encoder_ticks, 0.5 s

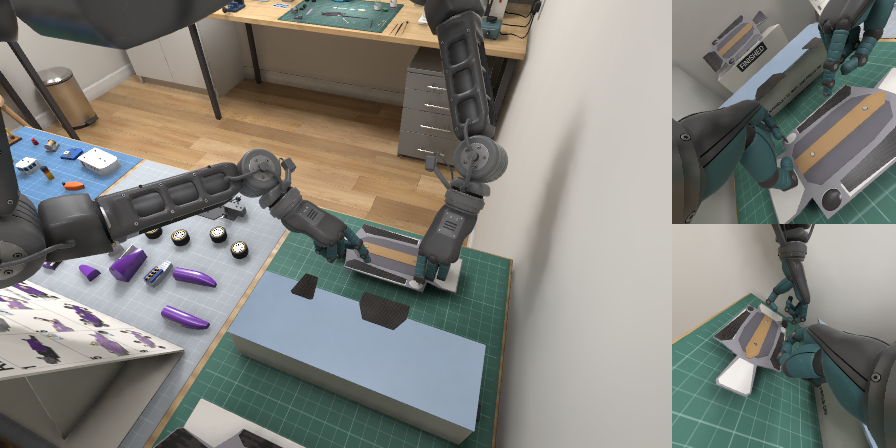R joints -17 25 -55 112 -49 -65 79, 290 -66 898, 20 -2 -98, 97 -9 21, 0, tips 33 78 95, 29 110 121, 6 40 64, -10 38 58. L joints 67 13 -116 64 -51 32 102, 467 -33 900, 1 -2 -100, 18 98 -2, 19, tips 17 -23 106, 17 -71 108, 7 -44 74, -10 -40 66. Torso joints 731. Base. Camera 468 -461 1470, -27 62 -74, 92 38 -2
1859,2332,1419,3317,1495,1304,2943,0,33,78,95,29,110,121,6,40,64,-10,38,58,2815,2197,727,2781,1469,2410,3208,19,17,-23,106,17,-71,108,7,-44,74,-10,-40,66,731,0,0,2048

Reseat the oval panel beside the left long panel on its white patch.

1859,2332,1419,3317,1495,1304,2943,0,33,78,94,29,110,121,6,40,64,-10,38,58,2856,2198,671,2845,1441,2370,3285,20,17,-23,106,17,-70,108,7,-44,74,-10,-40,66,731,0,0,2048
